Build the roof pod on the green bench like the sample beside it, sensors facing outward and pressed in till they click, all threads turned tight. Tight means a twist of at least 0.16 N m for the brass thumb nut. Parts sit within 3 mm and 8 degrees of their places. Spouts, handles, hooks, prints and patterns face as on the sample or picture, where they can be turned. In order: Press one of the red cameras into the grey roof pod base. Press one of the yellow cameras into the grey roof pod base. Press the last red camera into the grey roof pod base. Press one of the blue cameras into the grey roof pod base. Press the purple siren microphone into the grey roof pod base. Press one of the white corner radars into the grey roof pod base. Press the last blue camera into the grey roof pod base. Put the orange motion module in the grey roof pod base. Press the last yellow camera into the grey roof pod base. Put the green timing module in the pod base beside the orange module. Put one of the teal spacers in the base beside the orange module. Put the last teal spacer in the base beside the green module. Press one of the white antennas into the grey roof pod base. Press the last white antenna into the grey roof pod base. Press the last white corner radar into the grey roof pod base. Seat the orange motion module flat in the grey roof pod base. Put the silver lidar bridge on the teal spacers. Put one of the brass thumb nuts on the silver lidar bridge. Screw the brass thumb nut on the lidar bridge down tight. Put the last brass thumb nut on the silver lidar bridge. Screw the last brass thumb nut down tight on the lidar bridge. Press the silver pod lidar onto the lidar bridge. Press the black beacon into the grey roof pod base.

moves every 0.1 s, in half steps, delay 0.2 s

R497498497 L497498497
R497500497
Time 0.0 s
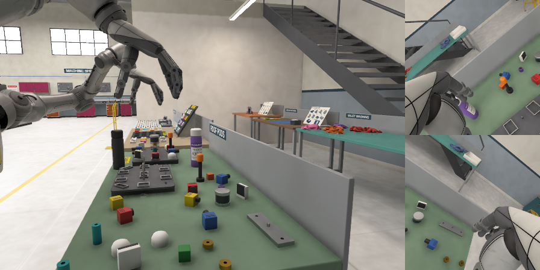C508 R470499394500600500599500512104t509490633i525612635m507613635r489613631e429483313 L440507531500600500401500488104t509510633i525388635m506387635r489387631e351503570

hold
Re501498499 L499498499e500498500
Re503494497 Le499494501
hold
Re501492496 Le496490502
Re500488494 L497502497e493486502
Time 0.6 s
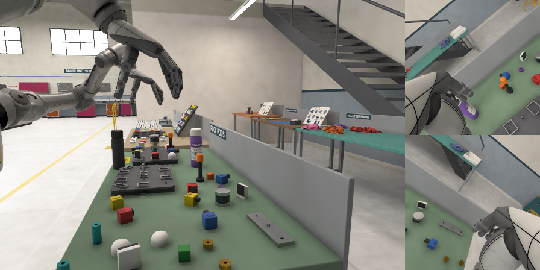C508 R470499394500600500599500512104t509490633i525612635m507613635r489613631e429482312 L440506531500600500401500488104t509510633i525388635m506387635r489387631e350502570

Re501486493 Le493484502
Re503486494 Le493486502
R499500499e501484493 Le493482502
Re500484494 Le496484502
Re501488496 Le497488500
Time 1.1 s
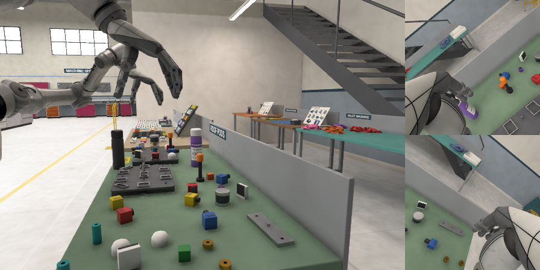C508 R470499394500600500599500512104t509490633i525612635m507613635r489613631e429478311 L440507531500600500401500488104t509510633i525388635m506387635r489387631e347497571

Re501486496 Le496486502
Re501486496 Le494486500
Re500486494 Le496486499
Re500484494 Le497488500
Re501486496 Le499488499
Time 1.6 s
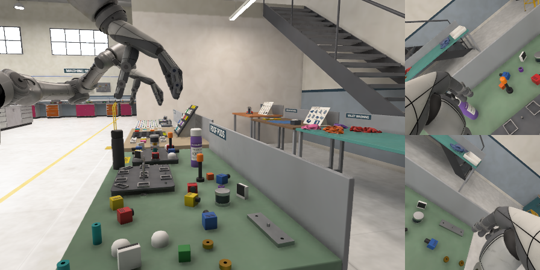C508 R470499394500600500599500512104t509490633i525612635m507613635r489613631e429474309 L440507531500600500401500488104t509510633i525388635m506387635r489387631e345493571

Re501484496 Le496486499
Re500482494 Le496484499
Re498484496 Le497486497
Re500484497 Le497486497
Re500482497 L499496499e497484497
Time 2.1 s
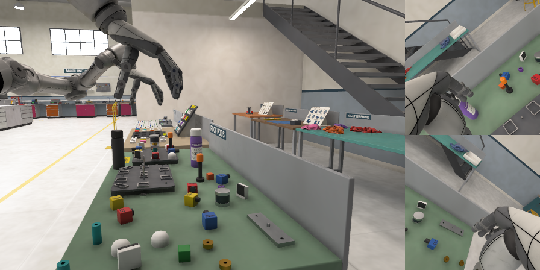C508 R470499394500600500599500512104t509490633i525612635m507613635r489613631e428469308 L440507531500600500401500488104t509510633i525388635m506387635r489387631e343489571

Re500484497 Le497486497
R497498497e500488497 Le499490499
Re500492500 Le500494497
L497496497
hold
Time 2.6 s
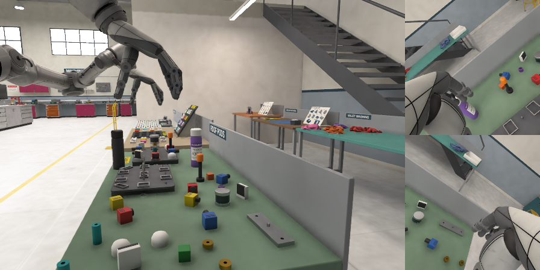C508 R470499394500600500599500512104t509490633i525612635m507613635r489613631e428464306 L440507531500600500401500488104t509510633i525388635m506387635r489387631e340485570

Re500498500 Le503498500
hold
hold
hold
hold
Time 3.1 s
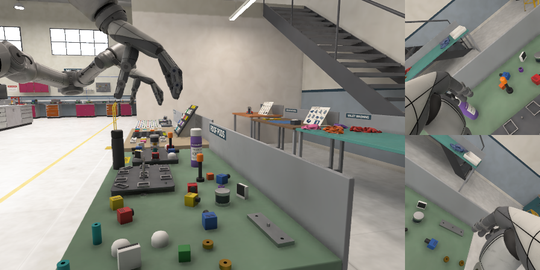C508 R470499394500600500599500512104t509490633i525612635m507613635r489613631e428463306 L440507531500600500401500488104t509510633i525388635m506387635r489387631e340484570

hold
R494498500504502501500
R486502506512502505500e498504496
R475504513519504512500e495504490
R463506518529508518500e492502485
R452504524537512525500e486504480
R444500530544518532500e483504477
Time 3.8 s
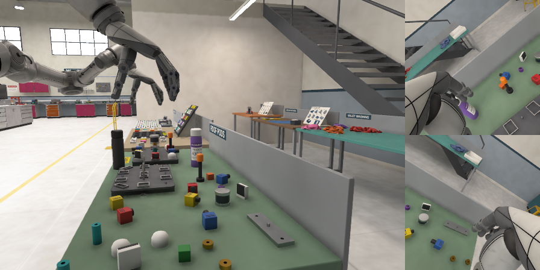C508 R467500397494599510599505509104t509490633i525612635m507613635r489613631e426464304 L440507531500600500401500488104t509510633i525388635m506387635r489387631e340483570

R435492533552522541500e480506471
R428482535558528549500e474506466
R427466537561536560500e471508463
R431448535565544571500e467504462 Le506500500
R441432530568552583500e462506458
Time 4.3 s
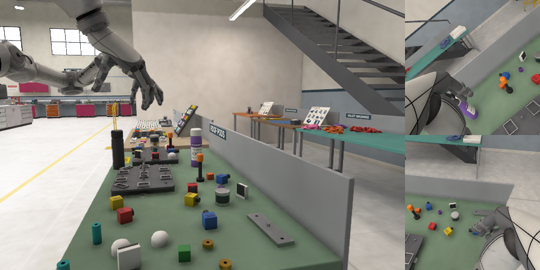C508 R451498407471582550594534500104t509490633i525612635m507613635r489613631e421464298 L440507531500600500401500488104t509510633i525388635m506387635r489387631e340484570

R456418522569558594500e458504457 Le506498500
R478406510570564602500e455502457 Le506496500
R507400498568566609500e455504460 Le504510498
R536402484567564614500e460504467 Le504510498
R568410469564564614500e464506471
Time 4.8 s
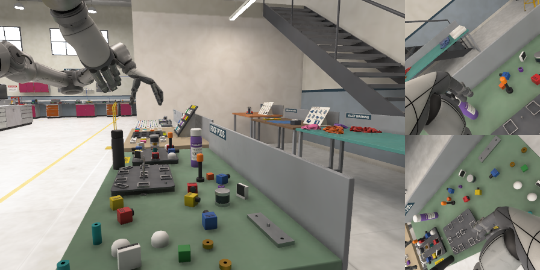C508 R438476416474508596541591503104t509490633i525612635m507613635r489613631e411464287 L440507531500600500401500488104t509510633i525388635m506387635r489387631e340483570

R592426454564564614500e469506478 Le506502500
R611448438563564613500e472506480
R623476419560566613500e473506479
R623508404560566613500e471502482
R616540391557568610500
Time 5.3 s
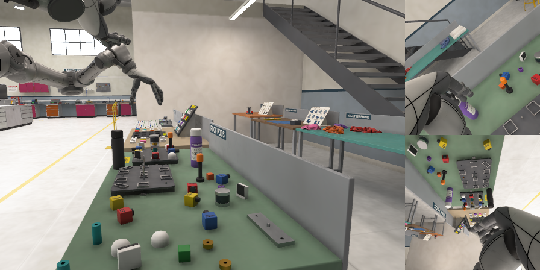C508 R465453404560468573457564563104t509490633i525612635m506613635r489613631e400463278 L440507531500600500401500488104t509510633i525388635m506387635r489387631e340484570

R601570384553570609500
R580590381551570605500
R556608381548570599500e474500484
R532618386544568595500e478500488
R510622393539566591500e481496491
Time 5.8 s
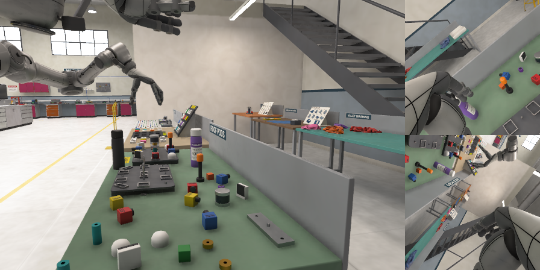C508 R492468376594524522480490597104t509490633i525612635m506613635r489613631e394461275 L440507531500600500401500488104t509510633i525388635m506387635r489387631e340484570

R486618404533562583500e483494492
R468610415528558576500e484494494
R458596430525554568500e484498491
R451586440519548560500
R450572450514542553500
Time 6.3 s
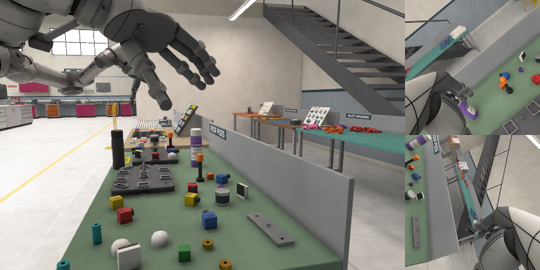C508 R492502348552585496554471579104t509490633i525612635m506613635r489613631e387460271 L440507531500600500401500488104t509510633i525388635m506387635r489387631e340484570

R453558463511536545500
R459542474509528535500
R468528479506520524500
R478516486502512515500
R488508495500506508500
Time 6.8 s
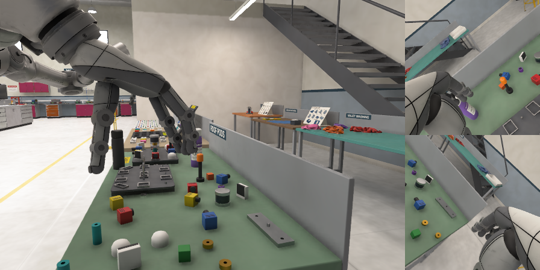C508 R478522336505600499587496548104t509490633i525612635m506613635r489613631e383458270 L440507531500600500401500488104t509510633i525388635m506387635r489387631e340484570

hold
hold
hold
hold
hold
